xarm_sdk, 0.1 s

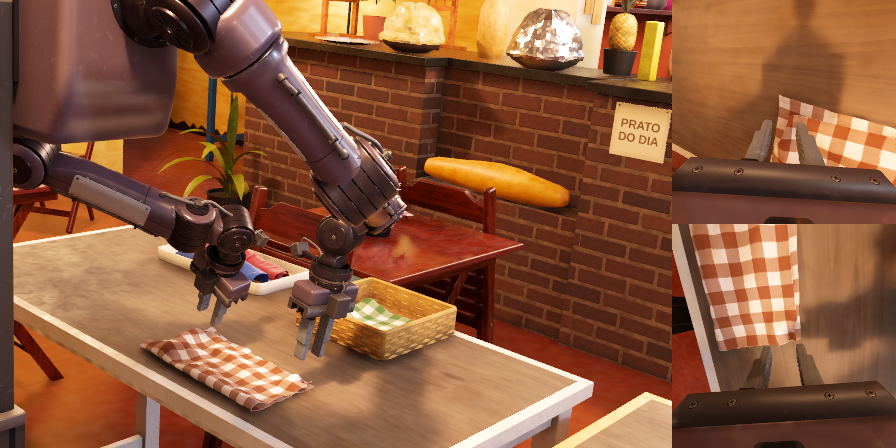R 457 -78 73, -11 14 -98, 99 -3 -11, 30. L 462 181 60, 17 44 -88, 5 -90 -44, 30. Base. Camera -607 -1050 667, 73 64 -25, 67 -73 8
right.set_servo_cartesian([456.8, -78.4, 73.1, -173.6, -7.8, 87.2])
right.set_gripper_position(233)
left.set_servo_cartesian([462.2, 181.2, 60.1, -153.8, -10.0, -1.9])
left.set_gripper_position(231)
base.move(0.0, 0.0, 0.0)

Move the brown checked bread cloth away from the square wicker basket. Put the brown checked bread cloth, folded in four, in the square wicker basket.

right.set_servo_cartesian([457.0, -78.2, 73.2, -173.6, -7.9, 87.3])
left.set_servo_cartesian([461.1, 180.3, 60.2, -153.7, -10.1, -1.9])
base.move(-0.2, 0.0, 0.0)
